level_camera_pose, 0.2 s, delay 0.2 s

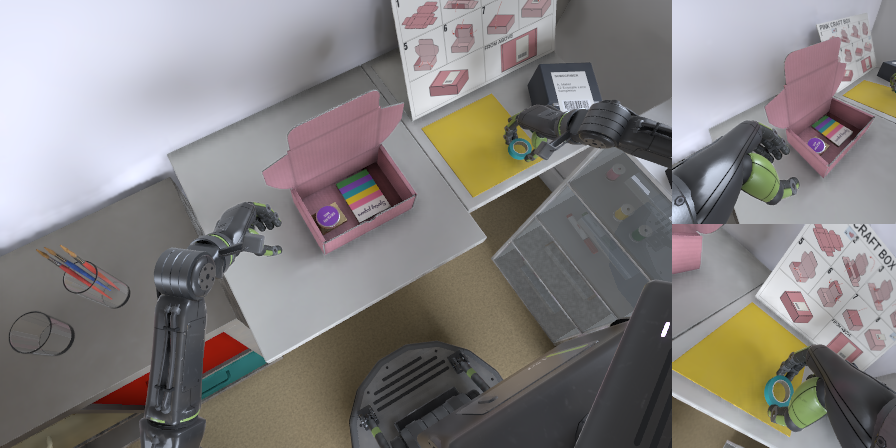R 385 866 538, 1 100 -1, -49 1 87, 40, tips 15 17 124, 24 72 126, 6 74 125, -10 40 62, -21 40 56. L -128 761 293, 49 87 6, 15 -1 -99, 35, tips 15 -22 125, 21 -71 125, 4 -72 125, -13 -72 122, -28 -74 109. Base. Camera 903, -2 92 38, 100 2 0
R596716384501600499451501587040t500500500i500500500m500500500r500500500l500500500 L468690323549587506515499401035t500500500i500500500m500500500r500500500l500500500 B500500500

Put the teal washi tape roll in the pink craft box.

R579705379501600499451502587026t501518497i499490498m500492498r500500496l500500498 Lt500499499m500499500l500499500
